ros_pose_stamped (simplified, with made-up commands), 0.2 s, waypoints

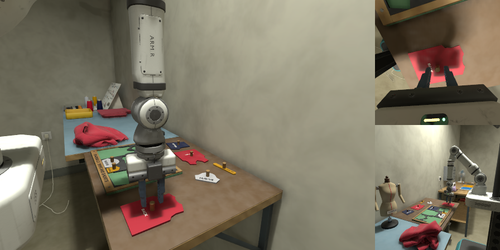R 387 -5 37, 0 0 -100, 99 -17 0, 32. Base. Camera 228 -401 336, 53 81 -24, 84 -55 2
pose: {position: {x: 0.3873, y: -0.0045, z: 0.0367}, orientation: {x: 0.766, y: 0.643, z: 0.001, w: 0.001}}
gripper: {position: 0.0323}
base: {forward: 0.0000, left: 0.0000, turn_left: 0.000}

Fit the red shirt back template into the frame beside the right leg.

pose: {position: {x: 0.3881, y: -0.0038, z: 0.0255}, orientation: {x: 0.765, y: 0.643, z: 0.003, w: 0.001}}
base: {forward: -0.0002, left: 0.0000, turn_left: 0.000}
